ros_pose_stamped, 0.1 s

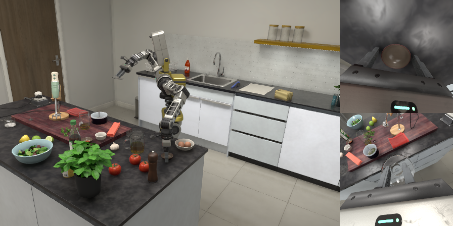R 422 -122 300, 65 44 -62, 56 -83 0, 31. L 93 754 22, -3 1 -100, -12 -99 0, 90. Base. Camera 258 2146 831, -12 -93 -36, -99 11 3
right_pose: {position: {x: 0.4217, y: -0.1222, z: 0.2995}, orientation: {x: -0.861, y: -0.265, z: -0.415, w: 0.128}}
right_gripper: {position: 0.0311}
left_pose: {position: {x: 0.0925, y: 0.7536, z: 0.0218}, orientation: {x: -0.998, y: 0.058, z: 0.016, w: 0.002}}
left_gripper: {position: 0.0904}
base: {forward: 0.0000, left: 0.0000, turn_left: 0.000}

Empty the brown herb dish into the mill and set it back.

right_pose: {position: {x: 0.4218, y: -0.1220, z: 0.2995}, orientation: {x: -0.861, y: -0.265, z: -0.415, w: 0.128}}
right_gripper: {position: 0.0211}
left_pose: {position: {x: 0.0931, y: 0.7525, z: 0.0268}, orientation: {x: -0.998, y: 0.058, z: 0.016, w: 0.002}}
